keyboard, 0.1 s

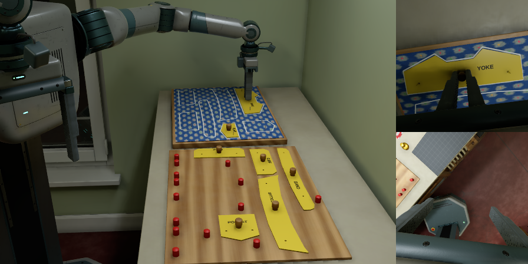R -270 346 627, 0 100 0, -79 0 -61, 128. L 189 634 1697, 0 100 0, 6 0 -100, 17. Base. Camera 677, -1 42 91, 100 2 0

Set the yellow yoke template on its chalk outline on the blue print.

L> f1 z10
